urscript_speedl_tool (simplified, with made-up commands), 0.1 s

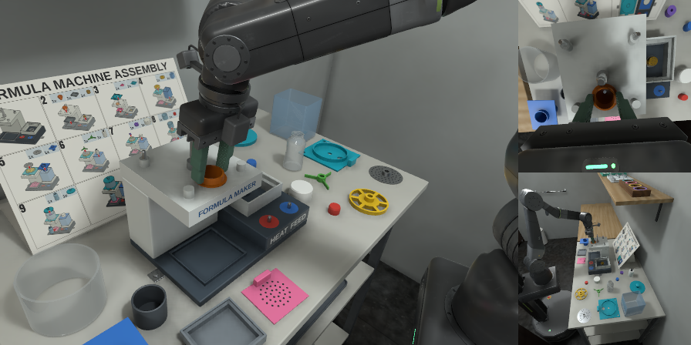R -48 307 480, -12 99 11, 66 -1 75, 41. Base. Camera 516, 5 54 84, 100 -9 0

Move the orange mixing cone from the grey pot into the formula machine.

speedl(in_tool([0.001, -0.001, -0.004, 0.00, 0.00, 0.00]), a=5)
rq_move(122)
set_base([0.000, 0.000, 0.00])
